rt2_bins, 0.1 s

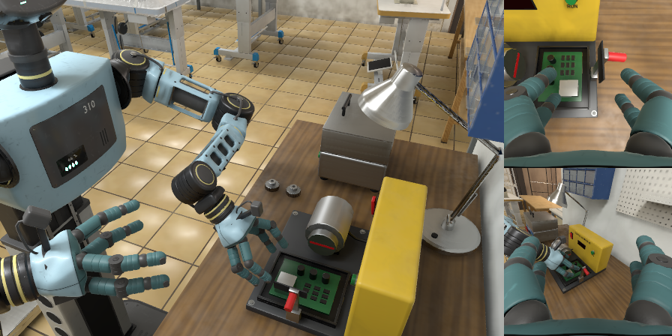R 433 -212 396, 63 77 -7, 77 -62 13, 112, tips 19 -66 131, 19 66 131, -19 66 131, -19 -66 131. L 534 6 161, 71 -1 -70, -2 -100 0, 75, tips 19 47 131, 19 -45 131, -19 -45 131, -19 45 131. Camera 718 -492 796, -32 73 -60, 92 39 -1

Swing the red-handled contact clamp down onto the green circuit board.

0 128 128 128 128 128 128 0 128 128 128 128 128 128 128 128 128 128 128 128 142 123 123 128 121 128 73 128 128 128 128 128 128 128 128 128 128 128 128
